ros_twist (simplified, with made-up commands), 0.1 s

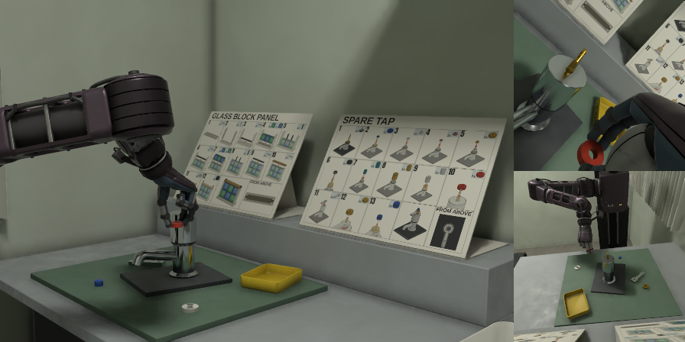R 485 -163 966, 0 0 -100, 100 -2 0, 21, tips 13 22 104, 20 56 105, 5 55 105, -8 35 48, -18 35 43. Camera -186 -1143 1202, 67 74 -11, 74 -67 1

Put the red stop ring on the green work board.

twist: {linear: {x: -0.074, y: -0.081, z: -0.196}, angular: {x: 0.00, y: 0.00, z: 0.00}}
gripper: {position: 0.006}
thumb: {thumb_x: 0.000, thumb_y: 0.000, thumb_z: 0.000}
index: {index_x: 0.000, index_y: 0.000, index_z: 0.000}
middle: {middle_x: 0.000, middle_y: 0.000, middle_z: 0.000}
ring: {ring_x: 0.000, ring_y: 0.000, ring_z: 0.000}
little: {little_x: -0.003, little_y: 0.010, little_z: -0.010}
